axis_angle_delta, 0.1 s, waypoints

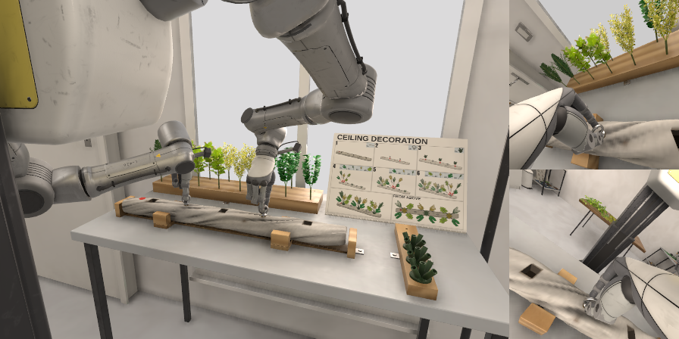R 554 -161 53, 0 1 -100, -99 13 0, 2, tips 16 37 134, 17 63 136, 7 47 80, -11 43 71. L 579 98 54, 0 0 -100, -90 -45 0, 1, tips 16 -38 134, 17 -63 135, 7 -47 80, -11 -44 72. Base. Camera -234 -334 397, 93 24 -27, 24 -97 0

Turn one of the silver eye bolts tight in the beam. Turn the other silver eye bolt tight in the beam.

right position: 0.1 0.0 -0.1; rotation: -0.03 0.01 -1.00 17.0; gripper: 0.2; thumb: 0.0 0.0 0.0; index: -0.1 0.1 0.0; middle: 0.0 0.0 -0.1; ring: 0.0 0.0 -0.1
left position: 0.0 0.1 0.0; rotation: 0.00 0.00 -1.00 16.8; gripper: 0.1; thumb: 0.0 0.0 0.1; index: 0.0 -0.1 0.0; middle: 0.0 0.0 0.1; ring: 0.0 0.0 0.0
base: 0.0 0.0 0.0
